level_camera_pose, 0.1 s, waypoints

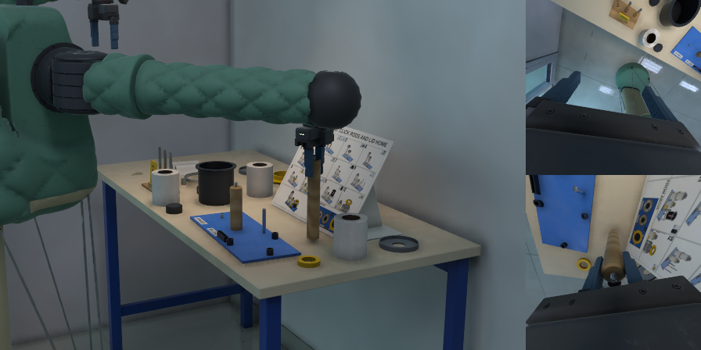R 135 503 2061, 0 100 0, 63 0 77, 33. L -483 212 2505, 0 100 0, 63 0 -78, 110. Base. Camera 697, 0 24 97, 100 0 0
R534626765500600500563500577033 L379553876500600500563500422110 B500500500

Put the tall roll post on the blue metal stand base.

R522620773500600500564500576000
